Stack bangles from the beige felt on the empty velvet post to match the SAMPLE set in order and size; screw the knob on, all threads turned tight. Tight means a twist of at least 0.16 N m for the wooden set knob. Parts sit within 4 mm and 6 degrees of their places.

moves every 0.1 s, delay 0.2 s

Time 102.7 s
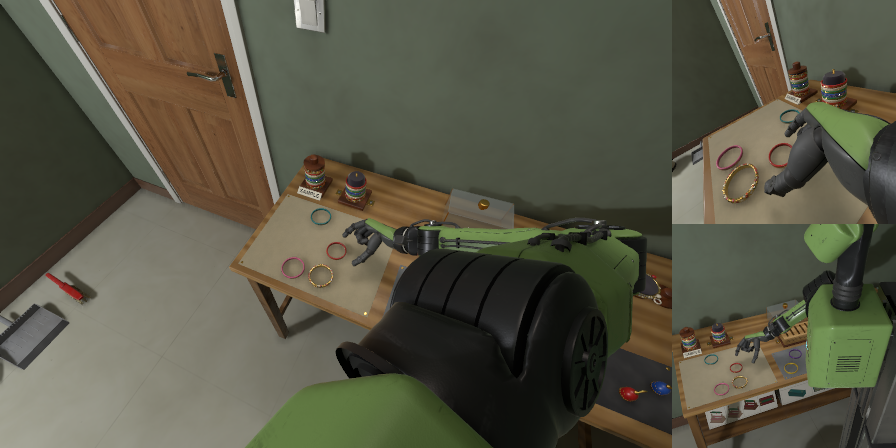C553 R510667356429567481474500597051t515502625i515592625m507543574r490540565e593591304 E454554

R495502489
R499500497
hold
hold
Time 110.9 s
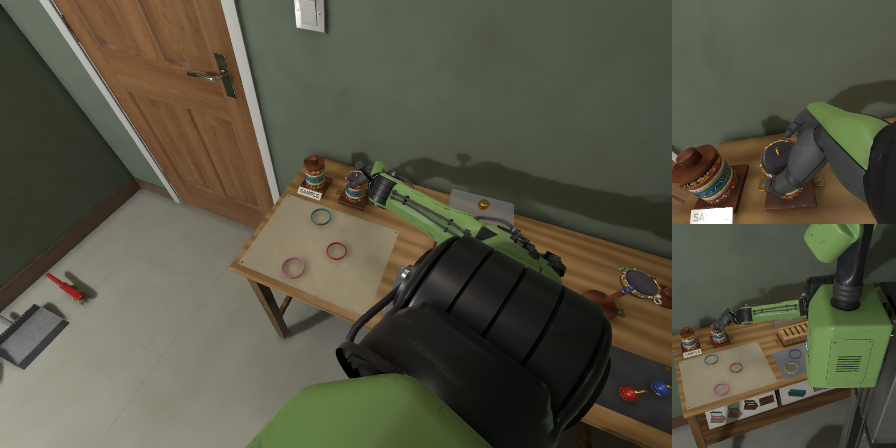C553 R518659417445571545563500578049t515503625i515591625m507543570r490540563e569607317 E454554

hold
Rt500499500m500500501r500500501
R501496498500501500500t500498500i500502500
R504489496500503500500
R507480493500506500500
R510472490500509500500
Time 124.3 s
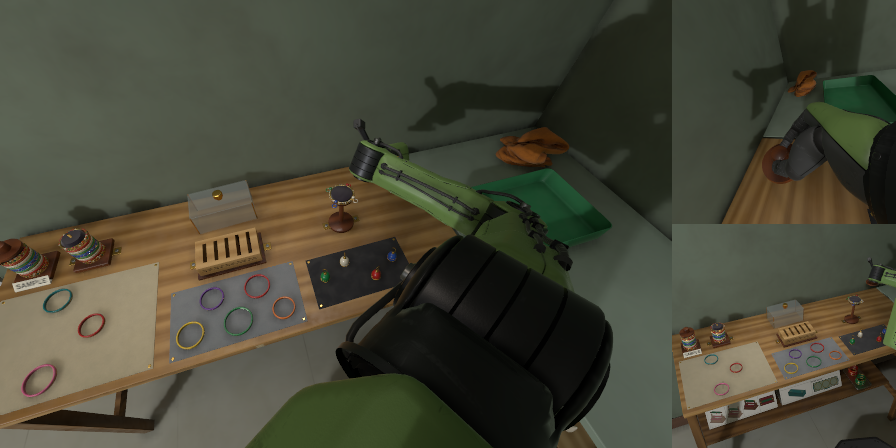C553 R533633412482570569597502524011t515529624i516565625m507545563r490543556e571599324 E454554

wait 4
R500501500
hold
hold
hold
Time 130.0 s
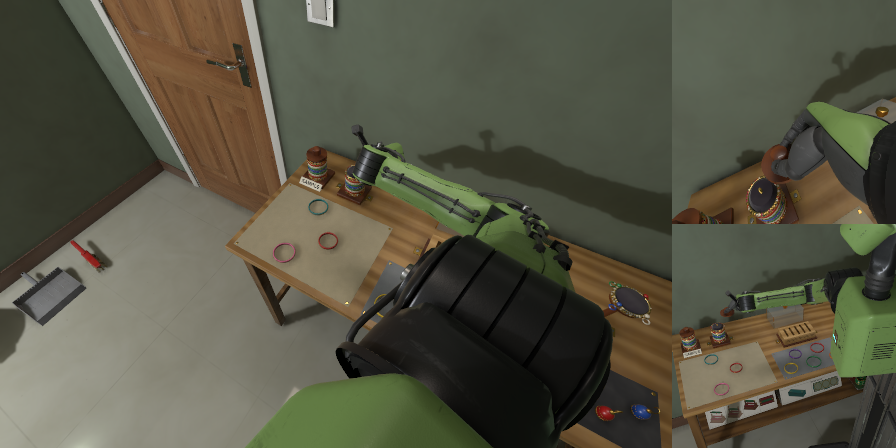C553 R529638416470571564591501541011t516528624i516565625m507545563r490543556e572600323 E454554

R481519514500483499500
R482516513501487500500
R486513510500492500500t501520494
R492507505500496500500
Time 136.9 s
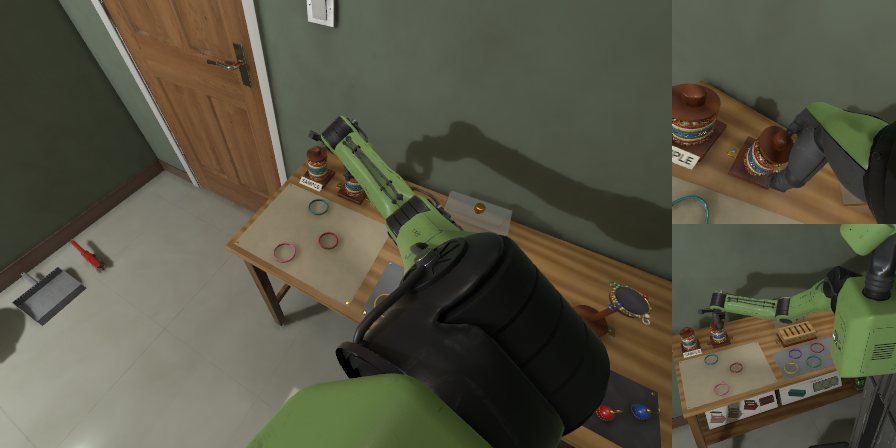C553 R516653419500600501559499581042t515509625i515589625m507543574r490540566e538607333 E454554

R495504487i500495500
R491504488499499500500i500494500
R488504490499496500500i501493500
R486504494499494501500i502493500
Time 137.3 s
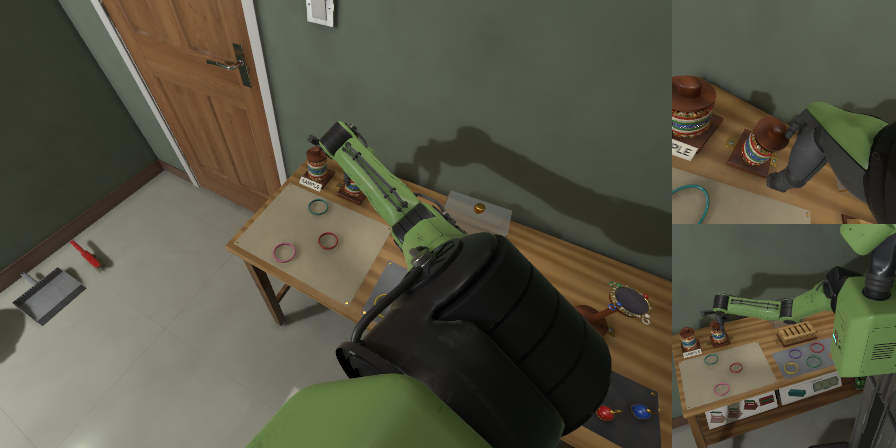C553 R515653413501600501562499579042t515509625i513589625m507543574r490540566e540609331 E454554

R485504498499493501500i502493501
R485504502499493501500i502494501
R486504506499493501500i503495501
R488505511499494501500i503497500
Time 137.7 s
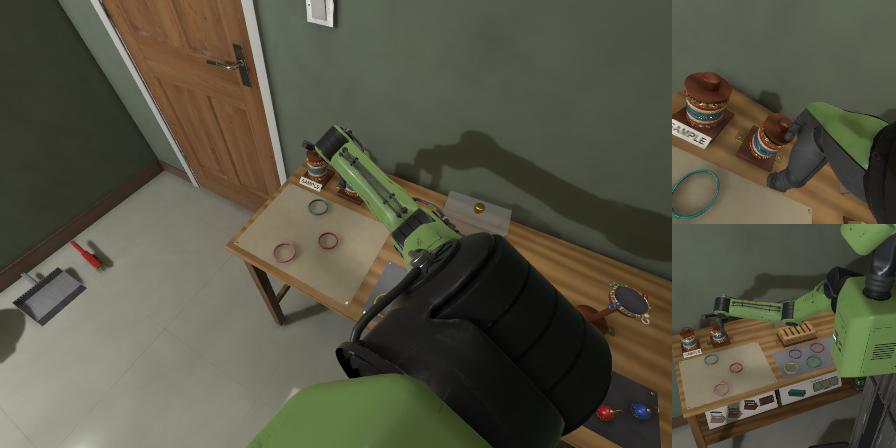C553 R510653411501600501554499584039t515509625i513583625m507543574r490540566e540611329 E454554

R491505514499495500500i503500500
R495505515499496500500i502504500
R499505515i502506500
R504505514i501508500
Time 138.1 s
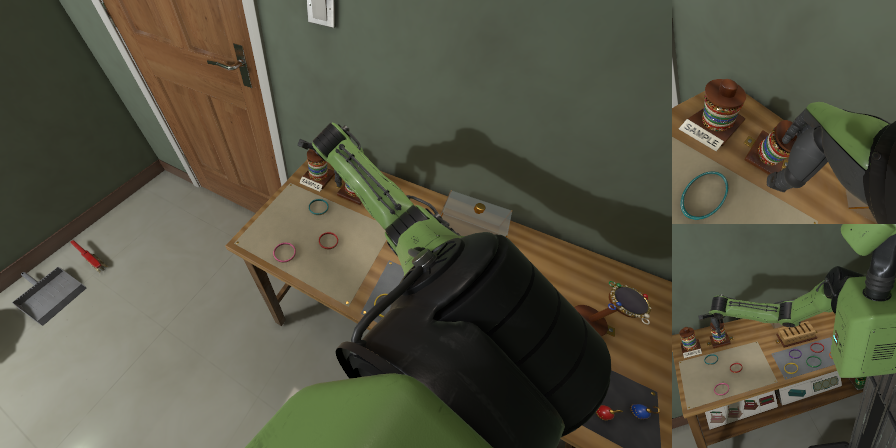C553 R508653415501600501548499588035t515509625i516577625m507543574r490540566e538611330 E454554

R507505512499502500500i500509501
R510505509499504500500i499509501
R513505506499506500500i499508500
R514505502499507500500i498506500
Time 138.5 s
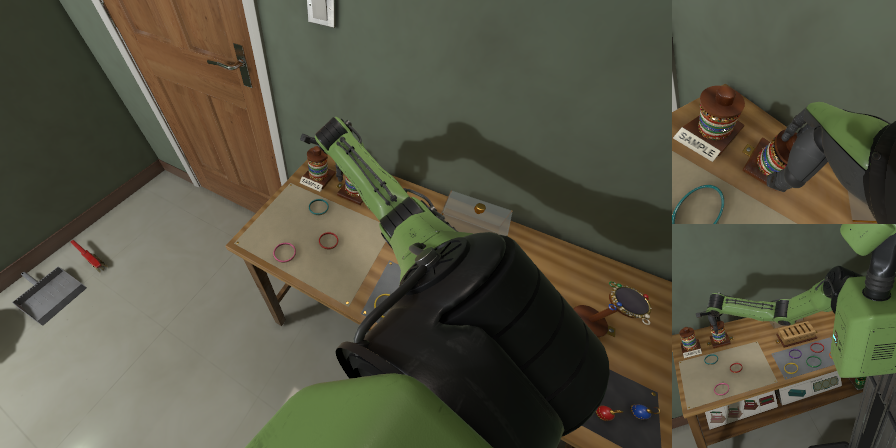C553 R509653420500600501548499588038t515509625i518582626m507543574r490540566e535608333 E454554

R513505499499507500500
R510505495499507500500i498502500
R509505491499507500500i498501499
R506505489499507500500i498499499
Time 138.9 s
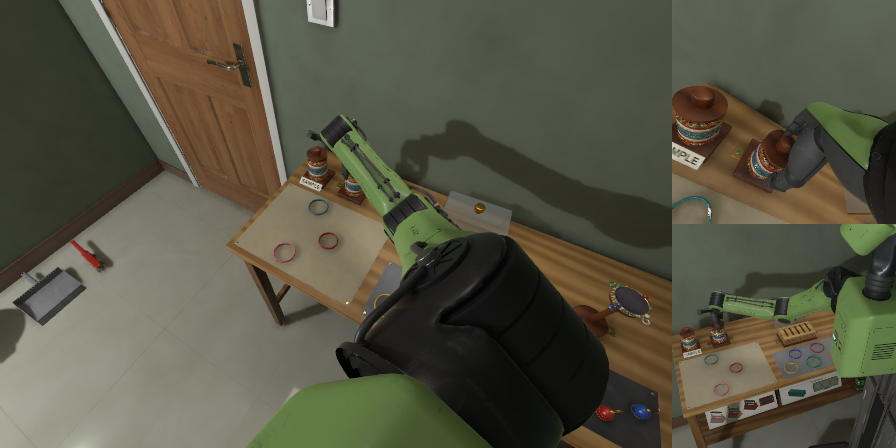C553 R515653420500600501556499583041t515509625i516588626m507543574r490540566e537607334 E454554

R503504487499506500500i498497500
R498504487i499496500
R495504487499501500500i499495500
R491504488499499500500i500494500
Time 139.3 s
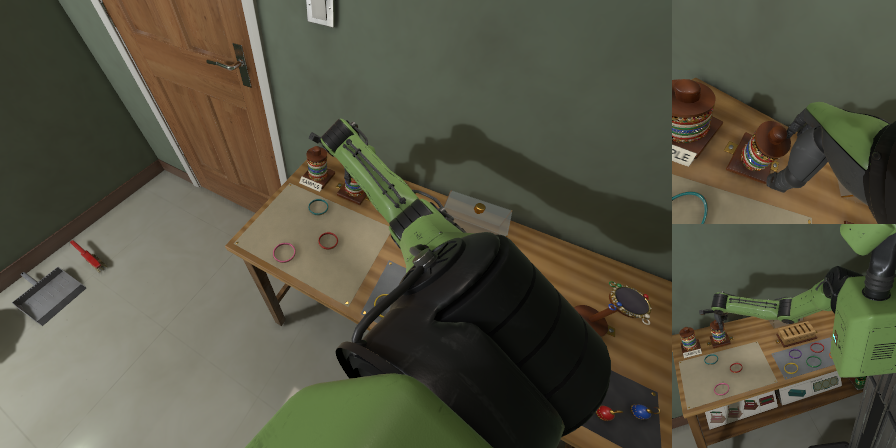C553 R516653416500600501561499579042t515509625i514589625m507543574r490540566e539608332 E454554

R488504490499496500500i501493501
R486504494499494501500i502492501
R486504498499494501500i502492501
R490504499i503493501
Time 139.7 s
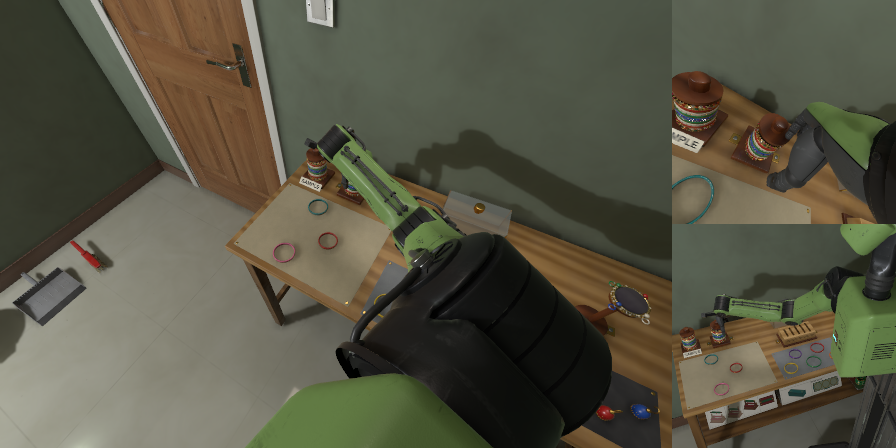C553 R513653411501600501558499581041t515509625i513588625m507543574r490540566e541610329 E454554

R493504500499498501500i503494501
Ri503495500
hold
Ri502497500
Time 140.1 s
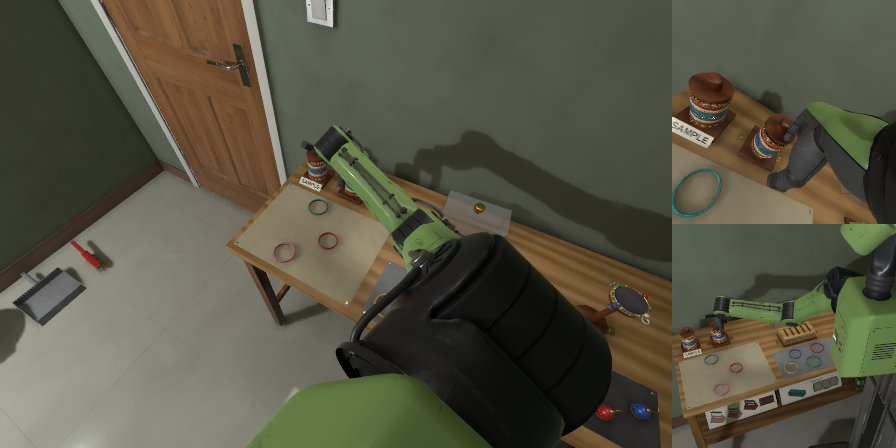C553 R511653411501600501555499584039t515509625i514583626m507543574r490540566e540611329 E454554

Ri502499500
hold
R494505503499498500500i502500500
R490505505499495500500
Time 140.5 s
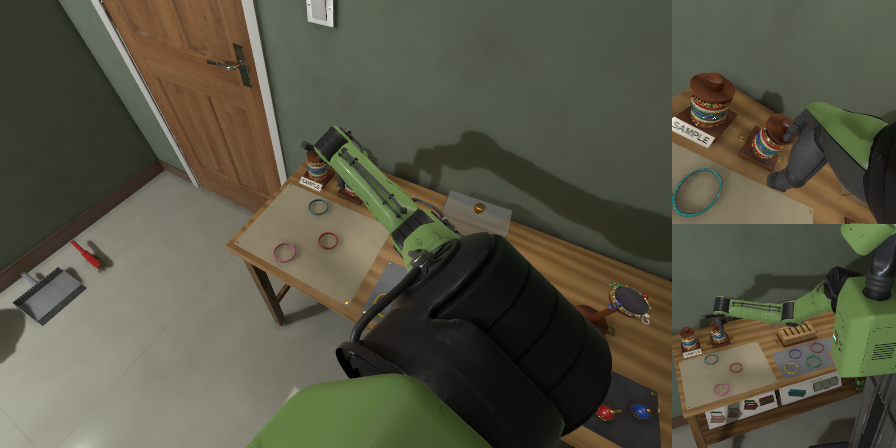C553 R511653411500600501554499584038t515509625i515581625m507543574r490540566e540611329 E454554

R489505509499494500500i502502500
R490505513499494500500
R494505515i501505500
R498505515499498501500i501506500
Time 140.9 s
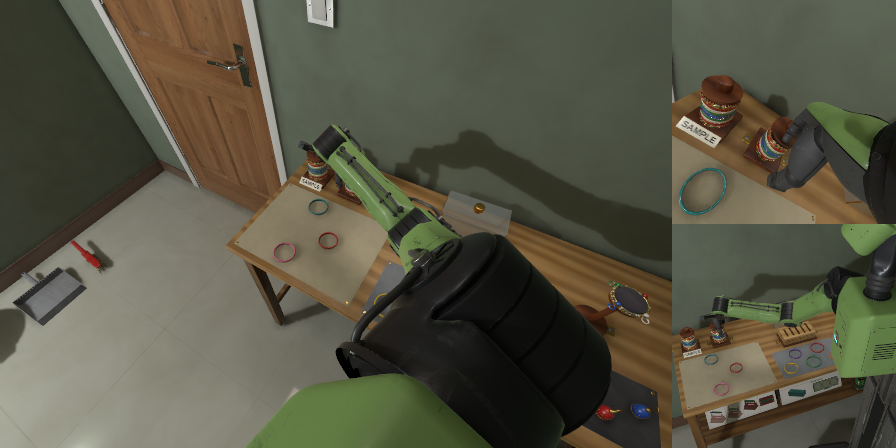C553 R508653413501600501549499587037t515509625i516579625m507543574r490540566e539611330 E454554

R502505514i500507500
R506505512499501500500i499508501
R509505510499503500500
R511505508499505500500i498506500
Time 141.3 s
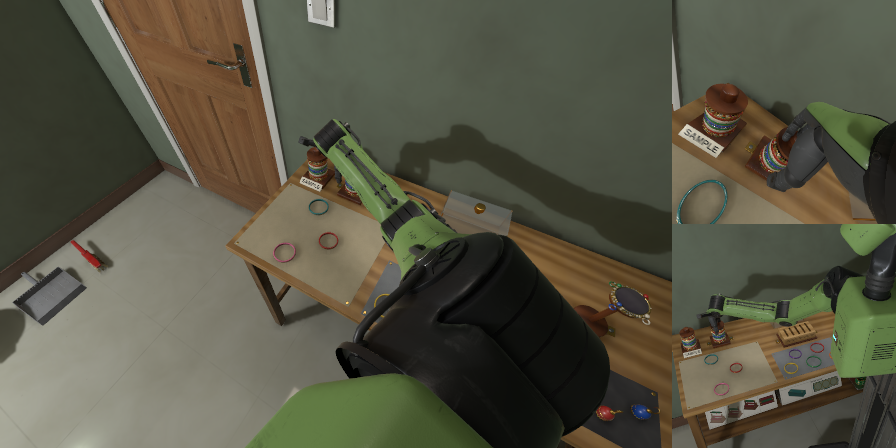C553 R508653419500600501546499589038t515509625i517582625m507543574r490540566e535609332 E454554

R513505504499506500500
R513505501499507500500
R512505497499507500500i498501500
R510505493499507500500
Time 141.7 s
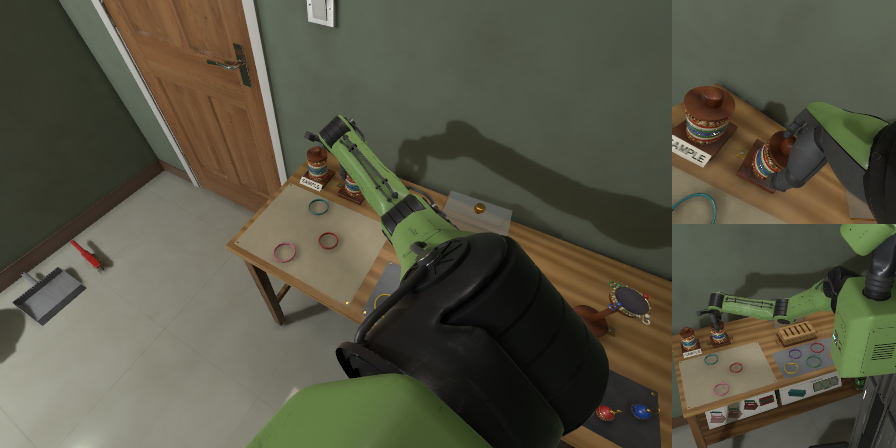C553 R513653421500600501552499586041t515509625i516587625m507543574r490540566e535607334 E454554

R507505490499507500500i499499500
R504505488499506500500i499498500
R501505487499504500500i500497500
R498504487499503500500i500495500
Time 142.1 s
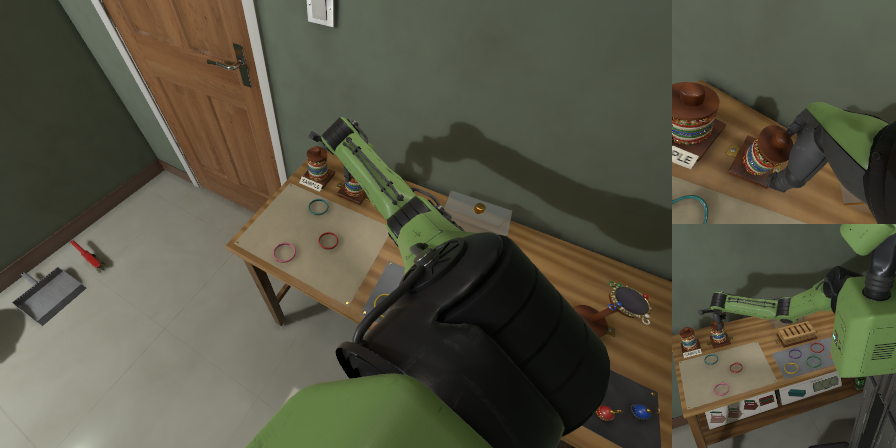C553 R516653418500600501559499581042t515509625i515589625m507543574r490540566e538608333 E454554

R494504488499501500500i500494500
R490504489499498501500i500493500
R487504491499496501500i501492500
R486504495499494500500
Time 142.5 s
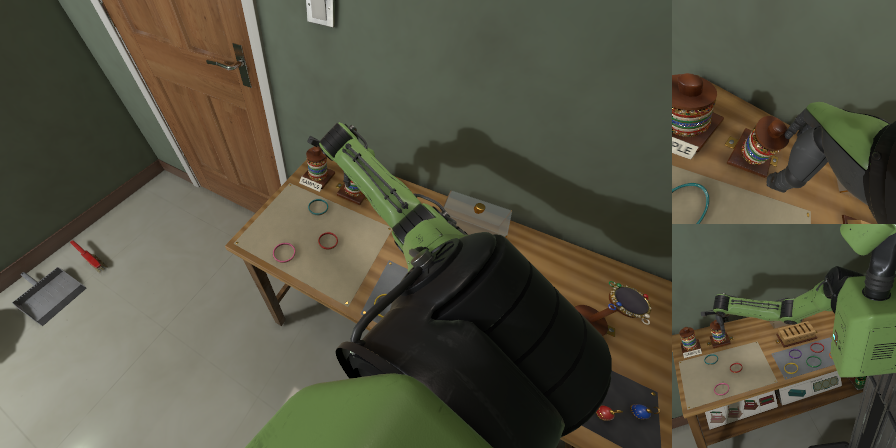C553 R515654412501600501560499580042t515509625i513588625m507543574r490540566e541610330 E454554

R485504499499493500500i502493501
R485504502499493501500i502494501
R486504507499493501500i503495501
R488505511499494500500i503498500
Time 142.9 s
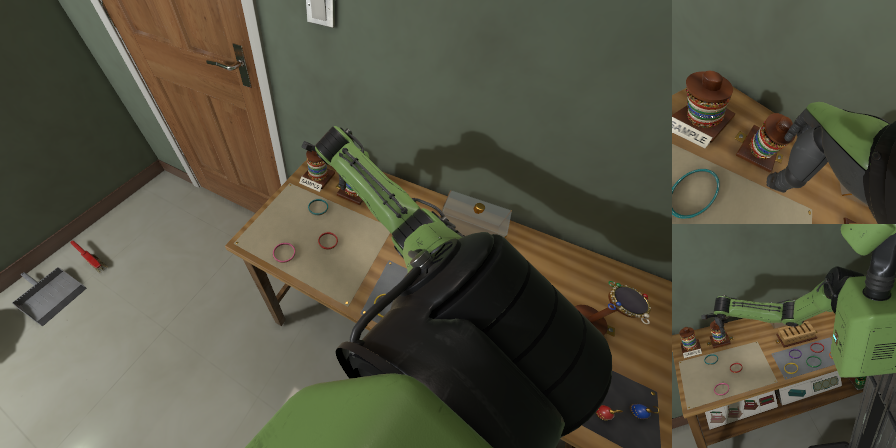C553 R511653411501600501554499584039t515509625i513583625m507543574r490540566e540611329 E454554

R492505513499495500500i503501500
R495505514i503504500
R500505515499499501500i502506500
R503505514i501507500
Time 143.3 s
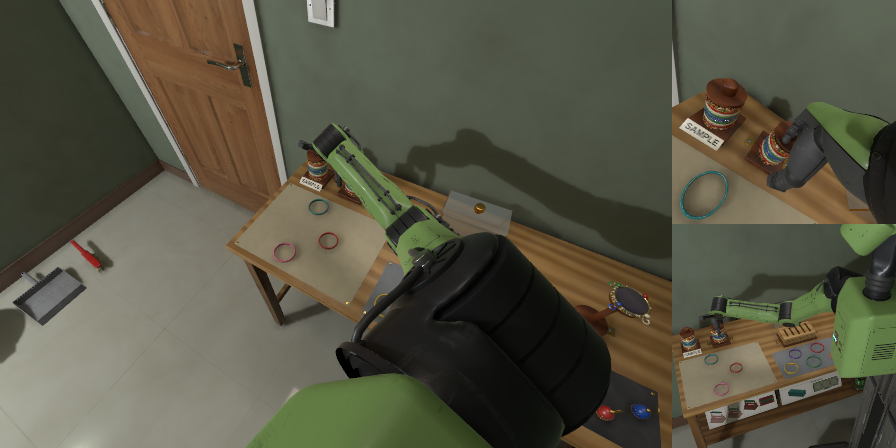C553 R508653415501600501547499588036t515509625i516577625m507543574r490540566e538611330 E454554

R507505512499502500500i500508501
R510505509499504500500i499508501
R512505506499505500500i499508500
R513505502499506500500
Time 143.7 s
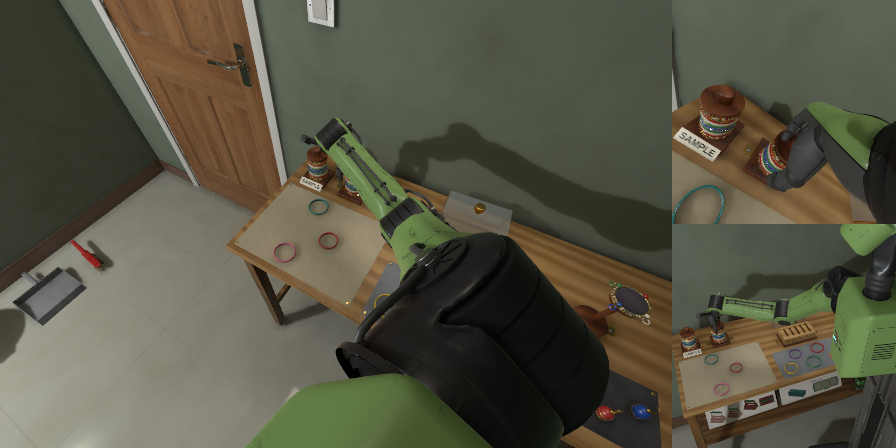C553 R510653421500600501548499588039t515509625i518583626m507543574r490540566e535608334 E454554

R513505498499507500500i498504500
R511505495499507500500i498502500
R509505492499507500500i497501500
R506505490499507500500i498499500
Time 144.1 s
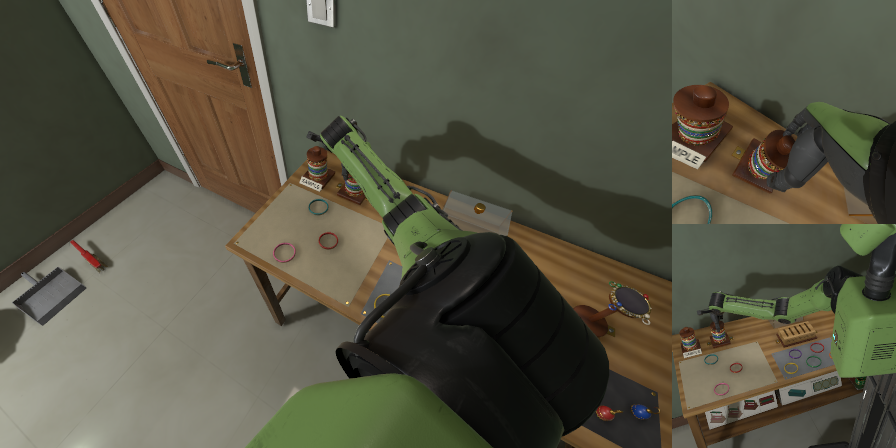C553 R514654421500600501554499584041t515509625i517588626m507543574r490540566e536607334 E454554

R503504488499506500500i498498500
R500504486i499496500
R496504487i499495500
R492504488499500500500i500494500
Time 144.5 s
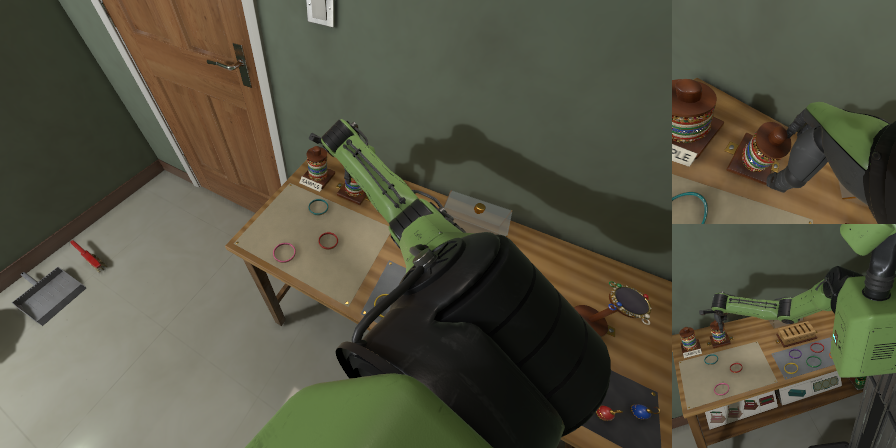C553 R516654416500600501561499579042t515509625i514590625m507543574r490540566e539608332 E454554

R492504492499499501500i501493500
R495504496i502492500
Ri502492500
hold
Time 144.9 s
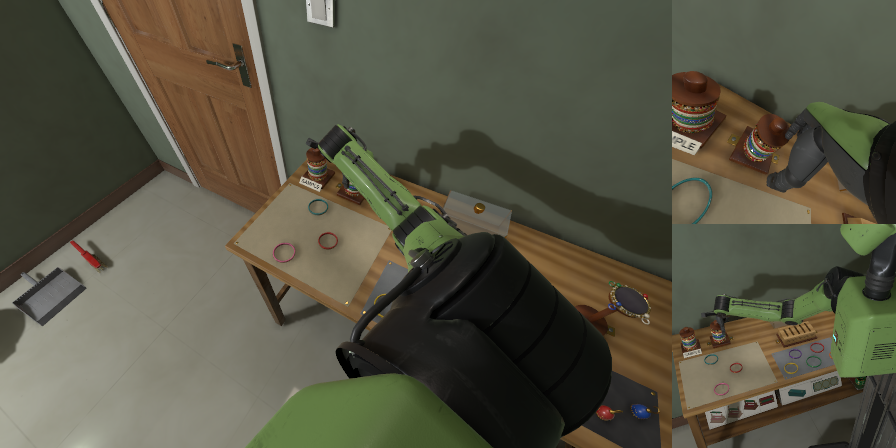C553 R515654412500600501560499580041t515509625i513588625m507543574r490540566e541610330 E454554

R497504500t500497500i502495501
R497500500499501500500t499490500i502503502
R497495500499502500500i502505502
R497490500499503501500t500493500i502507501
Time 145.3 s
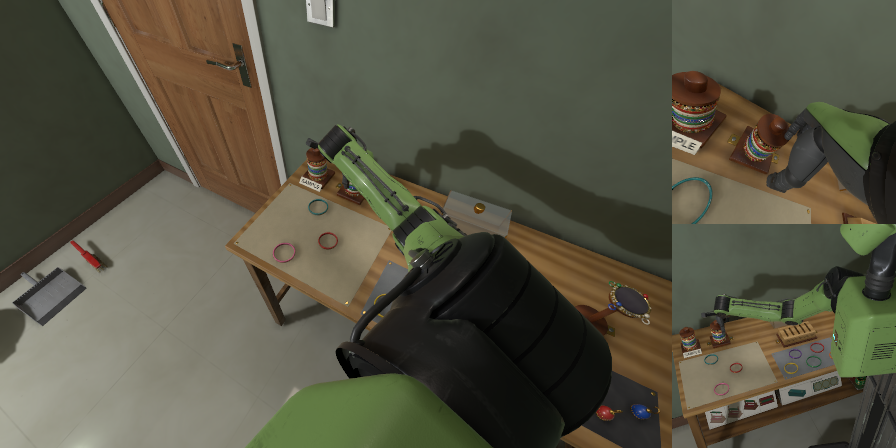C553 R515654412501600501561499580044t515506625i515587626m507543574r490540566e541610330 E454554

R498487501500504501500i500505499
R500486500500504500500
R500486500500503500500
R500490503498497498500
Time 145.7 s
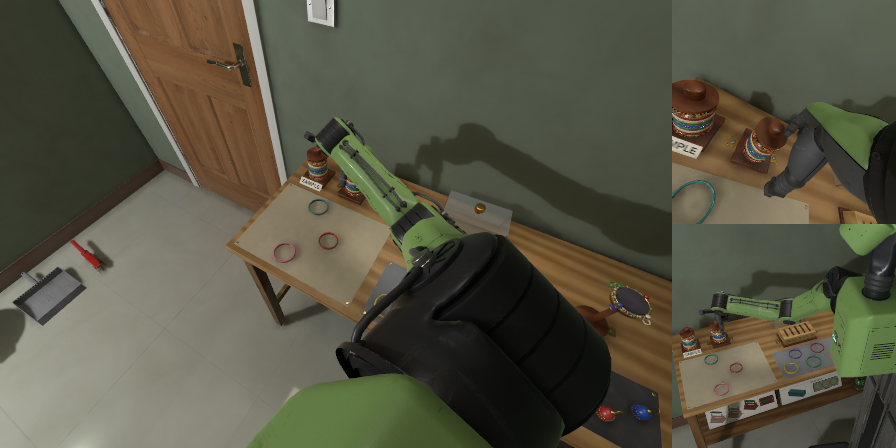C553 R514650412500600500564500577054t515499625i516593626m507543574r490540566e540609330 E454554

R500497506496490495500
R501501508495485494500
R500501509496483493500
R500500509496483493500
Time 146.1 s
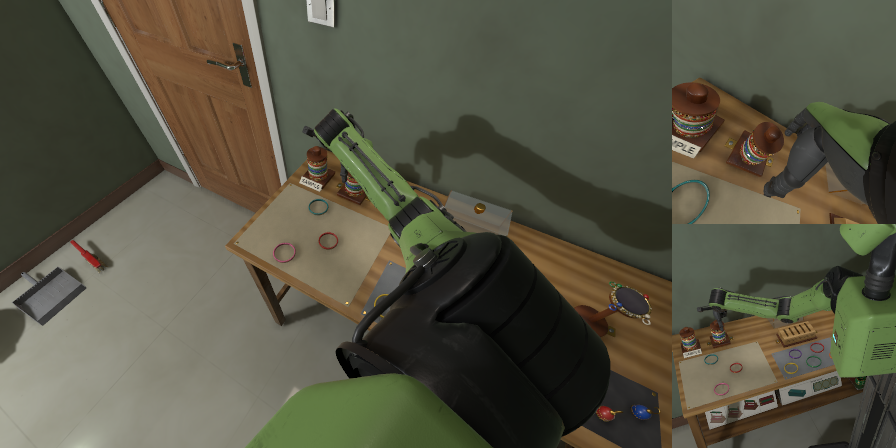C553 R514647413505600496558500582055t515499625i515594626m507543574r490540566e539608332 E454554

R500501508497483493500
R500501508497482492500
R501501508498482492500
R501501508498483492500
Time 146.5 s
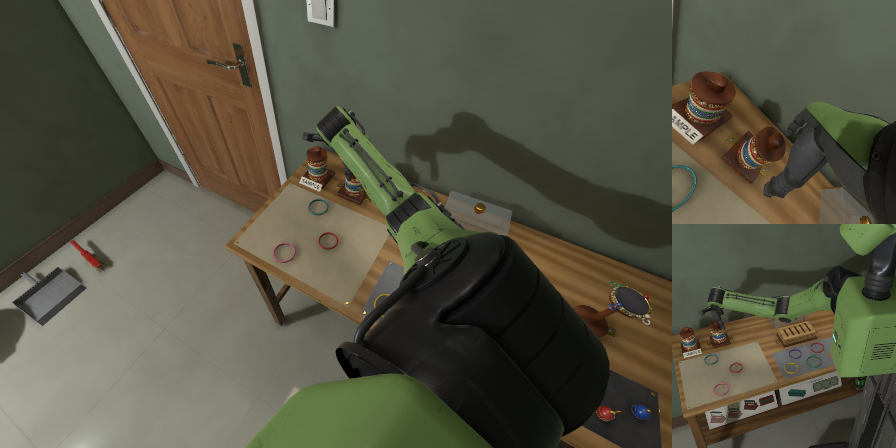C553 R515647417517598494535500594055t515499625i515594626m507543574r490540566e538606334 E454554

R500501507499483492500
R499501507499483492500
R500502506500483492500
R500503506501483492500
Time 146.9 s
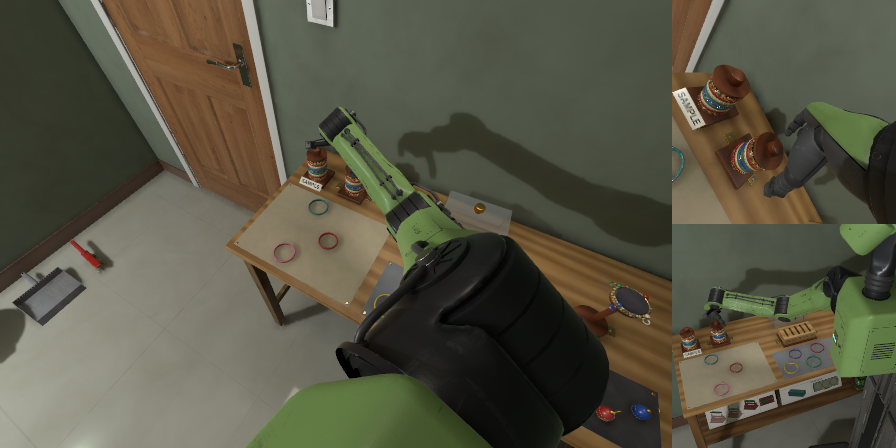C553 R516647421530595497509500600055t515499625i515594626m507543574r490540566e537606334 E454554

R501505506501483492500
R500513505500487494500
R500521502500492498500
R499520500500496500500
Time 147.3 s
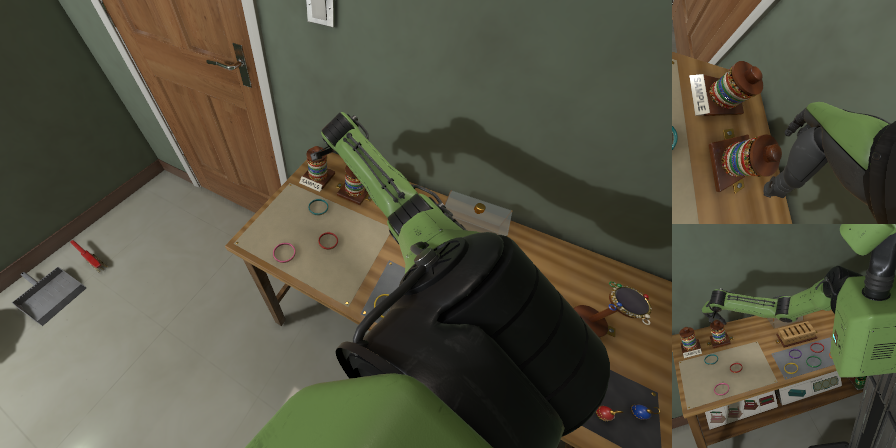C553 R516649424541591506485500599055t515499625i515594626m507543574r490540566e538607333 E454554

R500513499500498500500
R500506499
hold
R499500500
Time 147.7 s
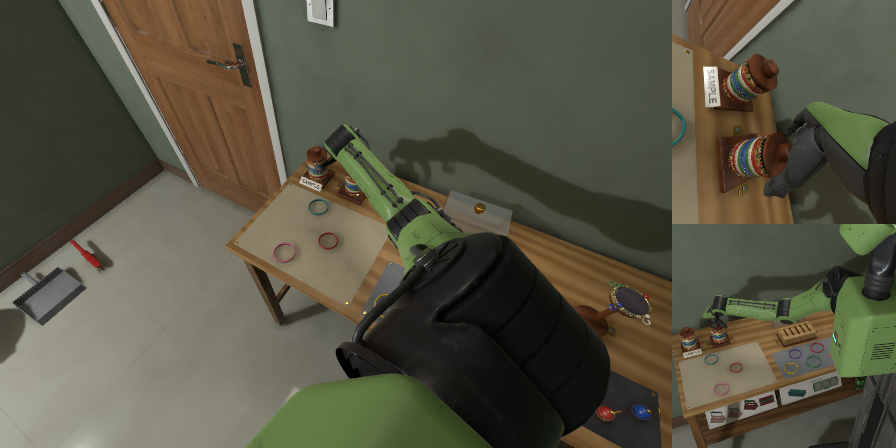C553 R516656424542591508479501598055t515499625i515594626m507543574r490540566e538608332 E454554

hold
R500500500501500500500i500499500
R500500500t500509500i500490500
Rt500510500i500488500
R499499500500500500500t500510500i500489500
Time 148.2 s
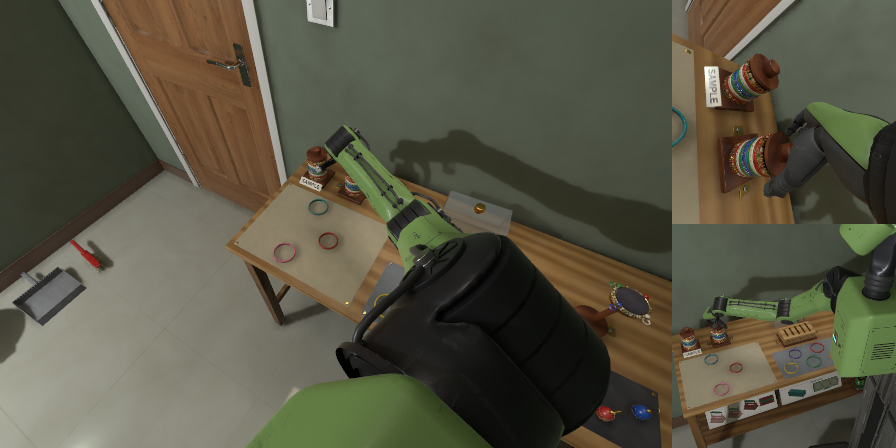C553 R516656424541591509479500598054t515499625i515593626m507543574r490540566e538609332 E454554

Ri499500500
R500500499t500501500i500496500r500500499
Rt501507500i501489500m500500497r500500497
Rt501513499i502481499
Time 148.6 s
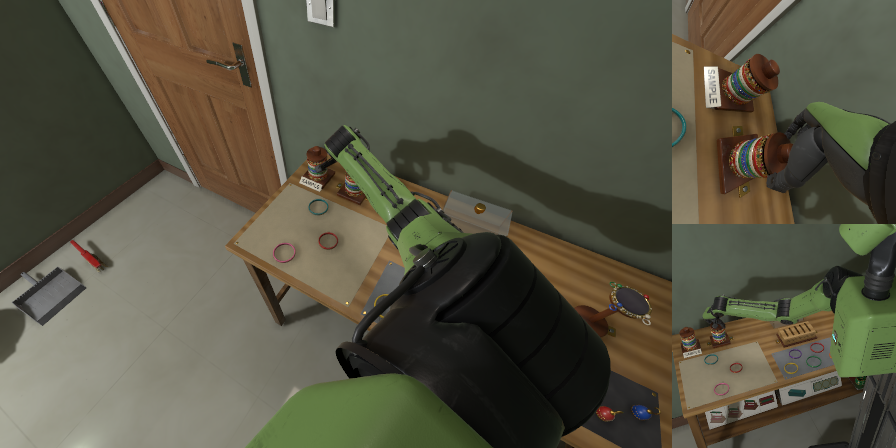C554 R516656424541591509479500598042t515508625i515587626m507543574r490540566e538608331 E454554

Rm500500497r500500497
Rt500515499i501480498m500500497r500500497
Rm500500497
Rm500500497r500500497
Rm500500497r500501497
hold
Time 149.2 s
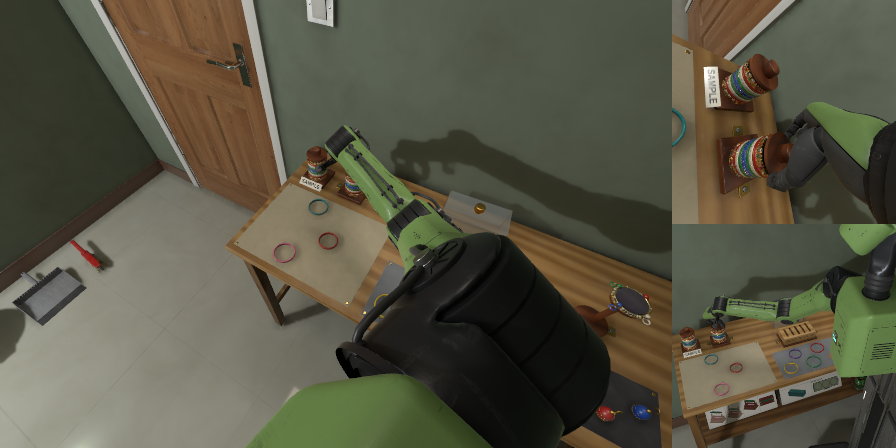C554 R516656424541591509479500598040t515510625i515585626m507544568r490541561e538608331 E454554

R501499499499505503500m500500497r500501497
R501499500499512506500
R502499500499516508500
R502499500499516509500t502516498m500501498r500501499
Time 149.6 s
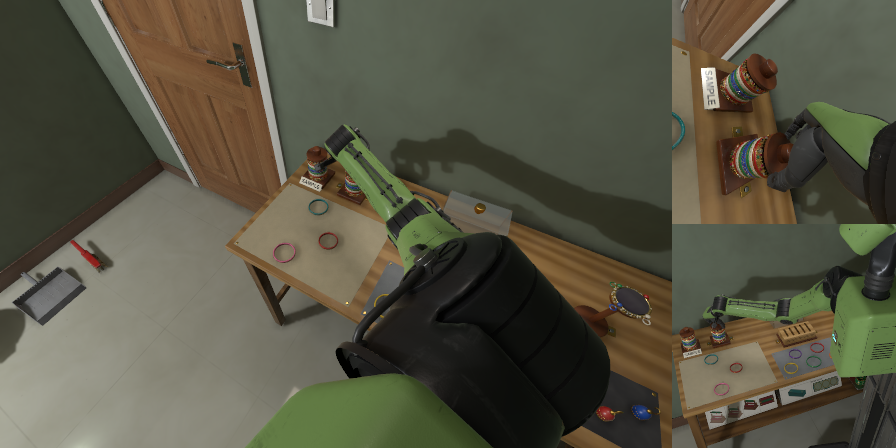C554 R516656424538592505486500599040t514509625i515585626m507544565r490542557e537608332 E454554

R502499500500517509500
R503499499500517509500
R503498499501517508500
R503499499501517508500t505516499
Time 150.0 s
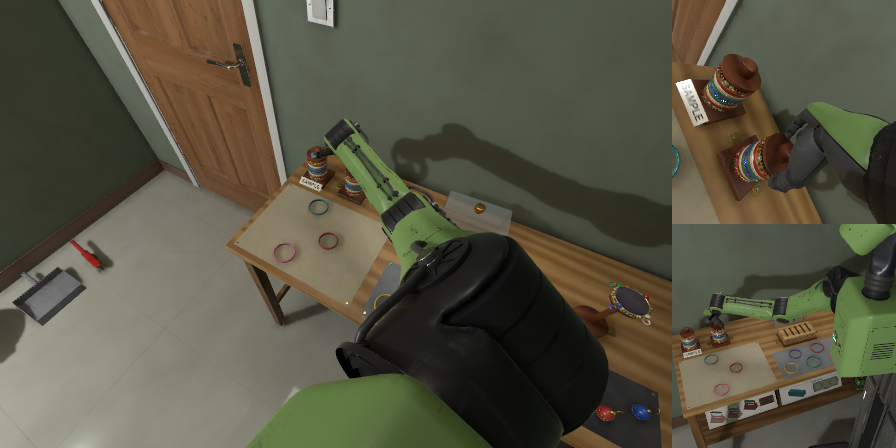C554 R516656424526597498510500599040t513510624i516585626m507545563r490543556e535606334 E454554

R503499499502517508500
R503499498502517508500
R502499498503517508500
R502499498503517508500
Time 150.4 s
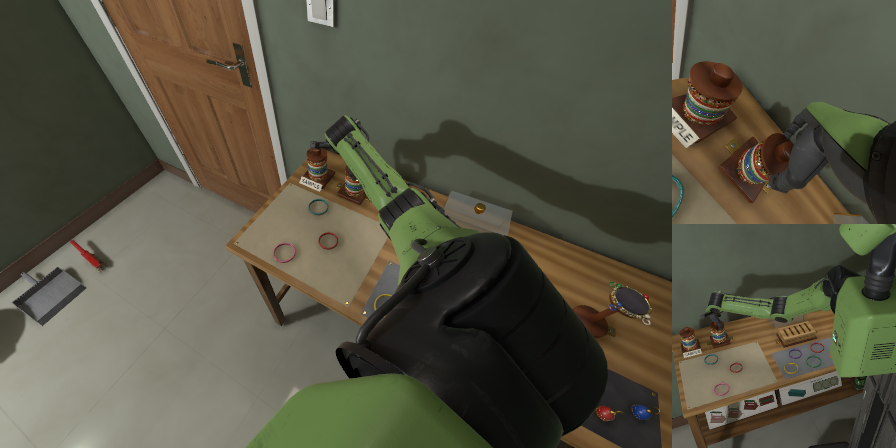C554 R517656424514599496531500595040t513509624i516585626m507545563r490543556e534605335 E454554

R502499498504517508500t507516499
R502499497505517508500
R503499497505517508500t511517499
R501499498506516509500
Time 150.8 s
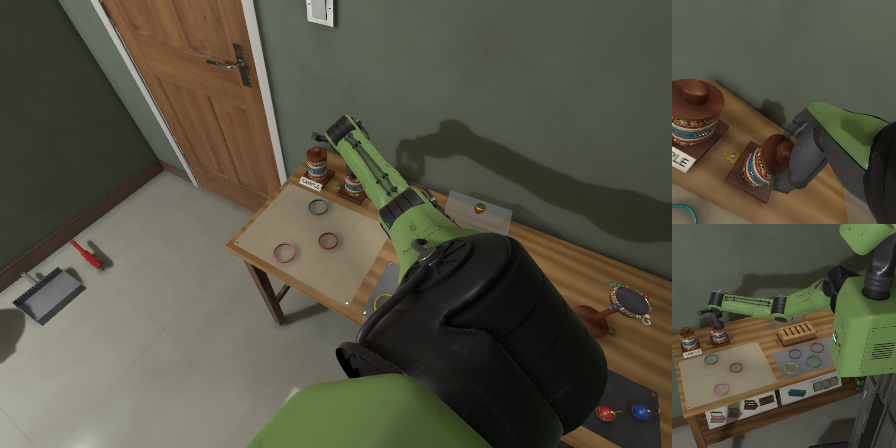C554 R517656424502600499552500585041t511509624i516585626m507545563r490543556e534605335 E454554

R500499499508516509500
R499499499509515509500t512516499i500483498
R500500498510513509500
R501499496511511510500t505517499
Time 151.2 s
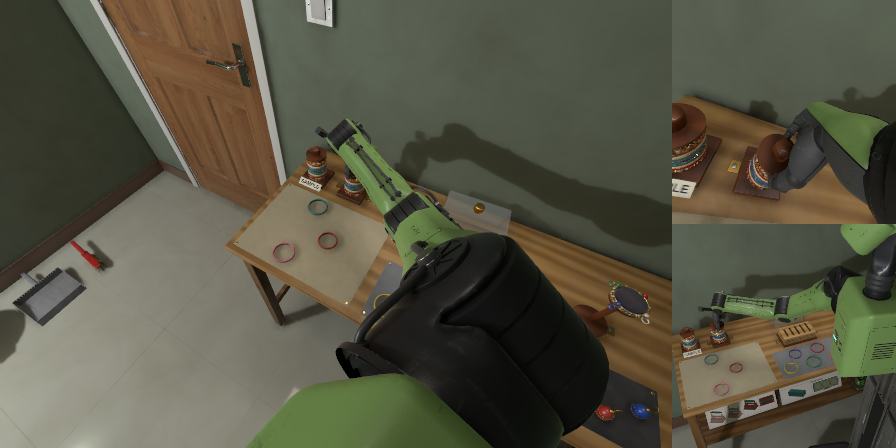C554 R517656424489599512572500569040t516509624i515584625m507545563r490543556e537607333 E454554

R502500496513509510500
R502500496514506511500
R502500497514503511500
R503501497514499511500
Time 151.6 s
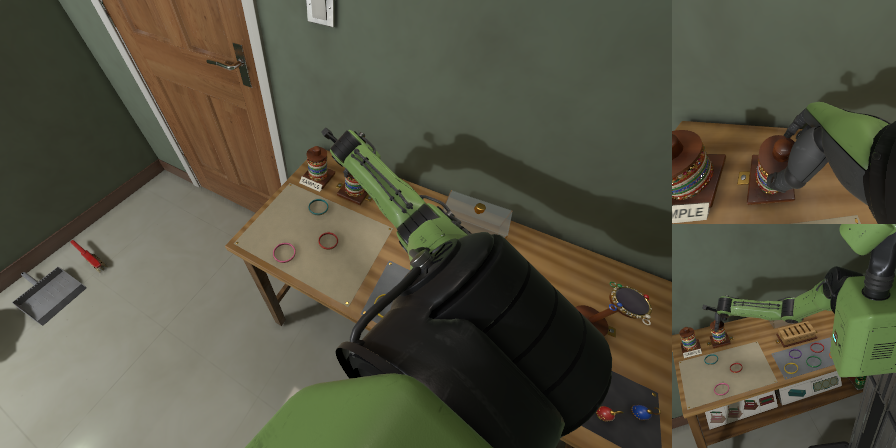C554 R517656424477592532580500560041t515509624i515585625m507545563r490543556e545610328 E454554

R503501497514495511500
R503501498512493511500
R502500498508494508500
hold
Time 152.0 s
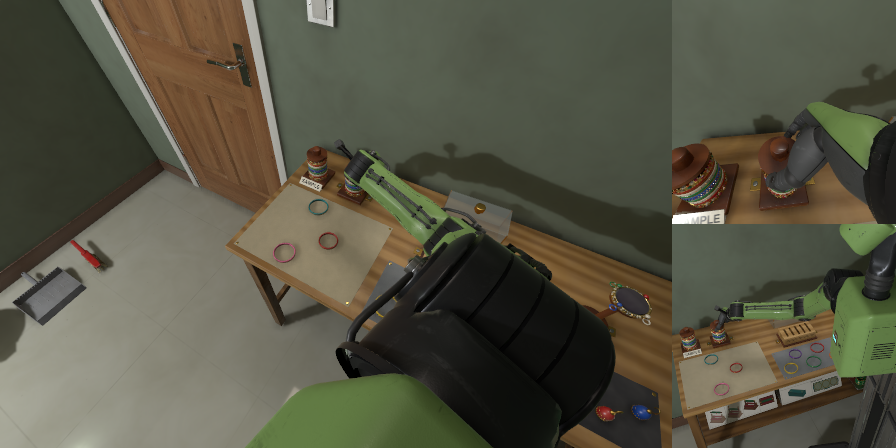C554 R518657423460579546576500565041t518509625i515585625m507545563r490543556e557610322 E454554

Rt501517499
R499499499500500500500
Rt500515499i501484499
Rt501507500i501493500
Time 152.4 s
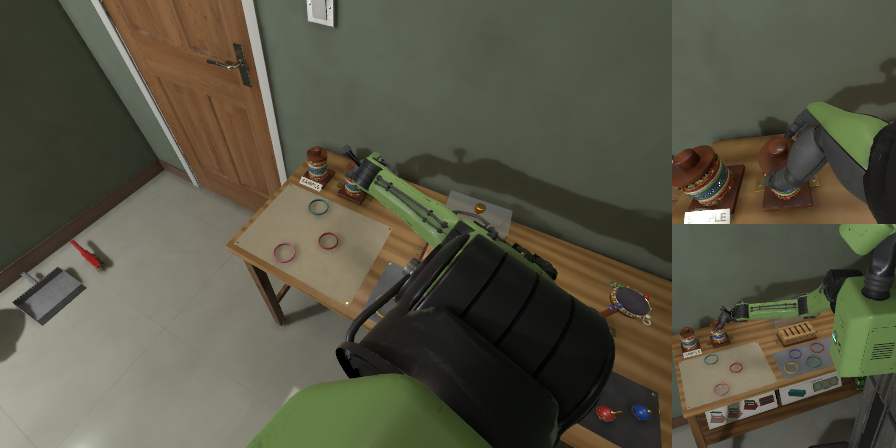C554 R518657423457577548574500567041t518509625i514585625m507545563r490543556e560610321 E454554

Rt501500500i500501500
Rt501498500i500502500
Rt501497500i500503500
Rt500496500i500503500
Rt499491500i500510500m500499504r500499503
Rt498492500m500499506r500498506
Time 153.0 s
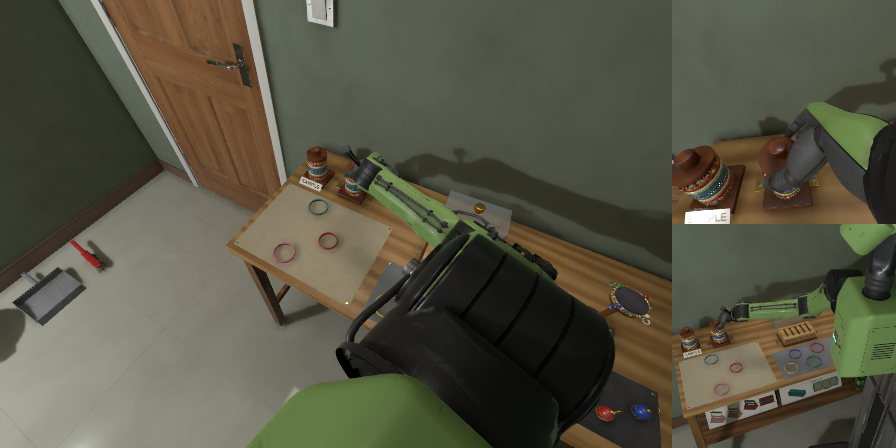C553 R518656423457576548574500567046t519505625i514588625m507545563r490543556e560610322 E454554

Rt498495500i501506500m500500507r500497507
Rt498498499i501501500m500500506r500499506
Rm499500505r500500504
hold
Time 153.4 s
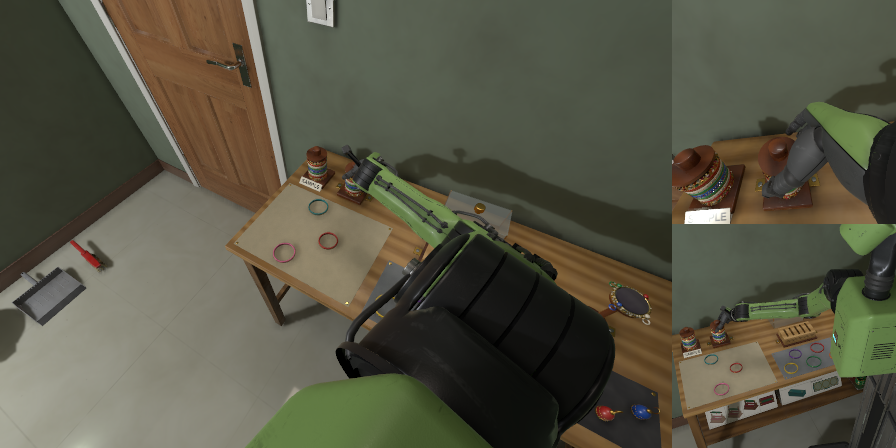C553 R518656423457577548574500567057t516498625i515597625m507544570r490540563e560610321 E454554

Rt499500500m500500502r500500502
hold
Rm500500501
R500495500500502500500
R500488499500504500500
R503478495500507500500
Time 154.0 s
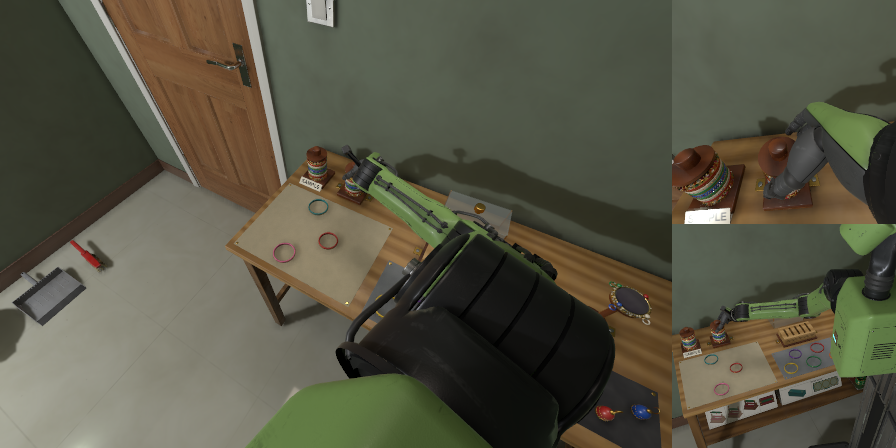C553 R518656423457577548574500567058t515497624i515596625m506543574r490540566e560610321 E454554

R508470490501511501500
R514470483503512502500
R520476476504511503500
R522482473505510503500
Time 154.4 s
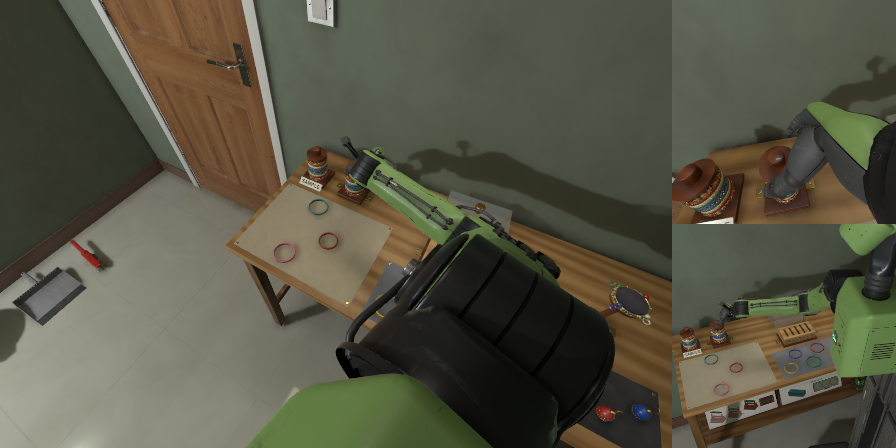C554 R520648421462576553581500559057t515497624i515596625m506543574r490540566e563607322 E454554

R521484474505510503500
R516488480504508502500
R511492486503506501500
R506496492501504501500
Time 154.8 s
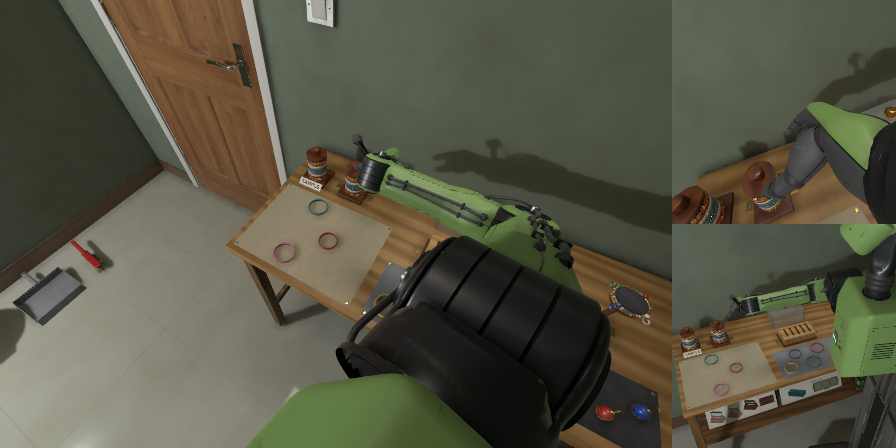C553 R529638410468570564590500544057t515497624i515596625m506543574r490540566e578595321 E454554

hold
hold
hold
hold
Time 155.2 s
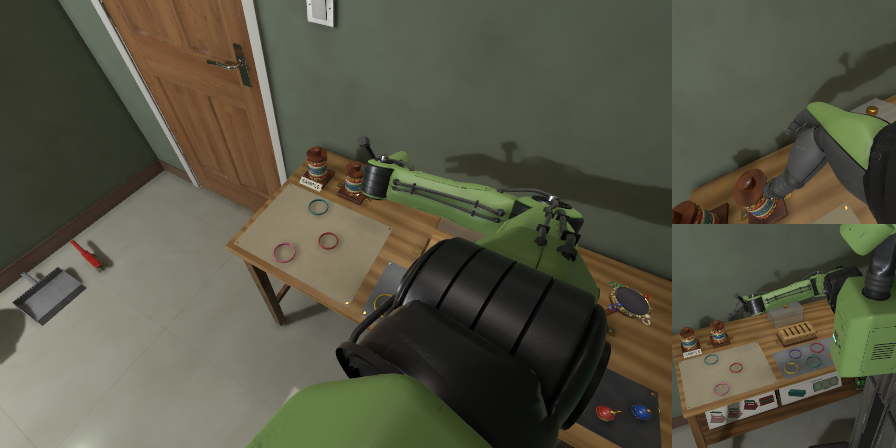C553 R532636407471568567592500540057t515497624i515596625m506543574r490540566e580593321 E454554

R500500500
hold
hold
hold
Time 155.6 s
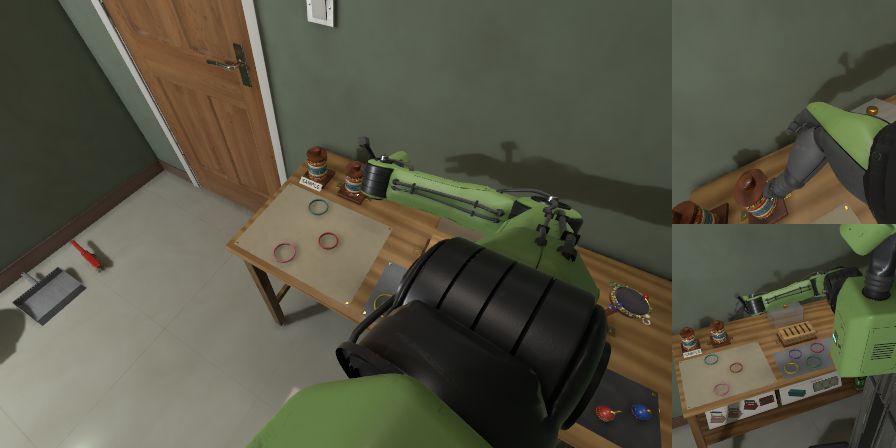C553 R532636407471568567592500540057t515497624i515596625m506543574r490540566e580593321 E454554

hold
hold
